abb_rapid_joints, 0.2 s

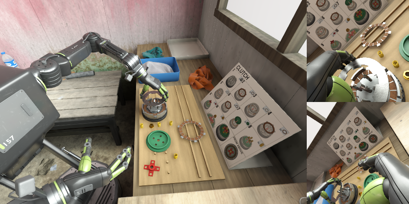R joints 34 23 -24 123 65 -62 87, 430 28 1077, -19 97 -11, 96 16 -24, 96, tips 15 -12 123, 21 106 124, 4 106 125, -13 107 122, -28 104 102. L joints 70 93 -76 117 68 -51 40, 430 421 924, 3 -7 -100, -99 -12 -2, 96, tips 16 18 119, 21 -113 120, 4 -113 121, -13 -108 121, -31 -109 99. Torso joints 381. Base. Camera 648 -151 1477, -26 68 -69, 95 32 -4
T_ROB_R: MoveAbsJ [34.1,23.1,-24.2,123.0,65.1,-61.8,87.0], vmax, fine, tool0;
T_ROB_R: g_MoveTo 96.0;
T_ROB_R: Set_thumb [14.9,-12.0,123.1];
T_ROB_R: Set_index [21.1,105.6,124.2];
T_ROB_R: Set_middle [3.9,106.3,125.3];
T_ROB_R: Set_ring [-12.6,106.7,121.6];
T_ROB_R: Set_little [-28.2,104.4,102.2];
T_ROB_L: MoveAbsJ [70.3,93.0,-75.6,117.1,68.3,-51.2,40.4], vmax, fine, tool0;
T_ROB_L: g_MoveTo 96.0;
T_ROB_L: Set_thumb [15.7,18.1,119.4];
T_ROB_L: Set_index [21.3,-113.3,120.1];
T_ROB_L: Set_middle [3.7,-112.9,121.5];
T_ROB_L: Set_ring [-12.6,-108.3,120.7];
T_ROB_L: Set_little [-31.3,-109.0,99.3];
Set_torso [381.5];
Set_base [0.0,0.0,0.0];

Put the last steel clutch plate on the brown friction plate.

T_ROB_L: MoveAbsJ [68.3,92.4,-77.2,116.6,65.5,-48.4,42.1], vmax, fine, tool0;
T_ROB_L: Set_thumb [14.7,14.2,120.5];
T_ROB_L: Set_index [20.8,-109.1,121.5];
T_ROB_L: Set_middle [3.7,-111.1,121.9];
T_ROB_L: Set_ring [-12.6,-105.1,122.2];
T_ROB_L: Set_little [-31.6,-110.4,98.8];
Set_base [0.0,-0.1,0.0];
